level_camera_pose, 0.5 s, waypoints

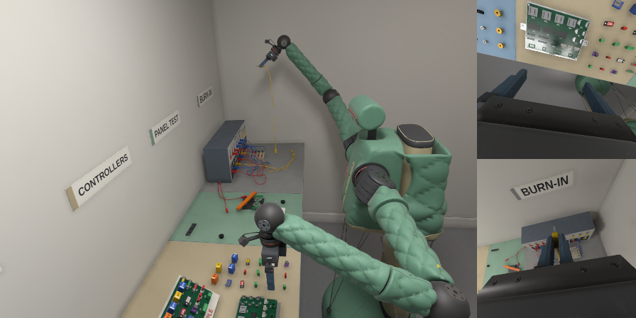R 129 270 2159, -74 65 16, 21 0 98, 11. L 40 731 748, 0 100 0, 20 0 98, 110. Base. Camera 987, -4 40 91, 100 10 0
R532567790426565516521500598011 L510683437500600500520500598110 B500500500

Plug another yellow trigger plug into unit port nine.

R533568790426565516521500598000
